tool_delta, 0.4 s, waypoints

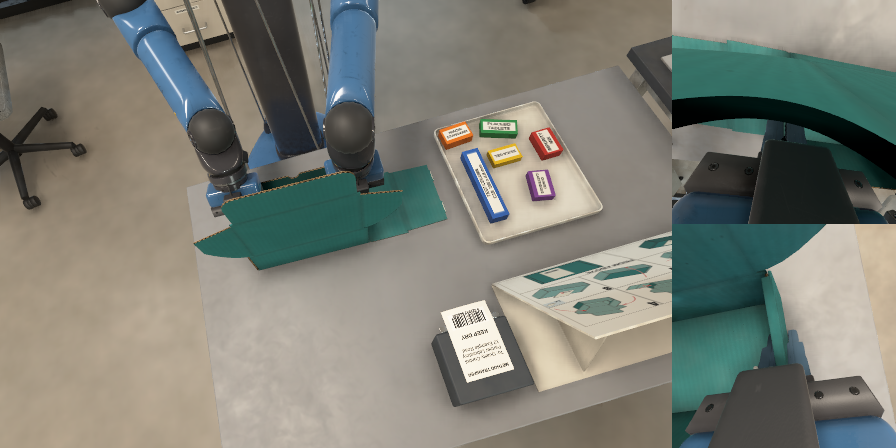R -243 776 346, 11 86 -49, -98 0 -22, 13. L -32 751 403, 0 100 0, -98 0 -21, 8. Base. Camera 805, -9 90 42, 100 10 0

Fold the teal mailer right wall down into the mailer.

R498501504499499501490 L500500503500500500521 B500500500
